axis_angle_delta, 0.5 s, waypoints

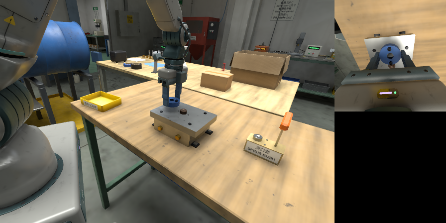R 503 131 104, 0 0 -100, 93 37 0, 59. Base. Camera 215 -352 342, 43 78 -46, 88 -47 4

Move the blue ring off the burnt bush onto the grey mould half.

position: -0.3 1.0 -1.7; rotation: -0.30 0.93 0.21 0.1; gripper: 4.9
base: 0.0 0.0 0.0
